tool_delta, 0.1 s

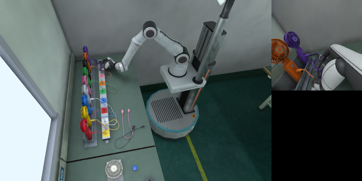R -364 1082 1203, -86 51 -4, -7 -4 100, 1, tips 24 50 154, 26 81 156, 9 64 89, -14 60 80, -31 60 72. Base. Camera 1137, -1 77 64, 100 1 0

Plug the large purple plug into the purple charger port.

R497500501500500500499t503517492i503484491m500500500r500500500l501500500 B500500500
